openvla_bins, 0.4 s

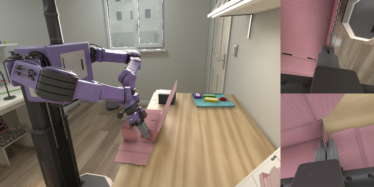R 32 188 790, 51 86 11, -32 30 -90, 7. L -49 120 947, 8 94 32, -97 0 24, 3. Base. Camera 1305, -5 -94 -33

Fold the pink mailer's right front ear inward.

122 134 134 116 154 91 0 128 128 128 128 128 128 0 128 128 128
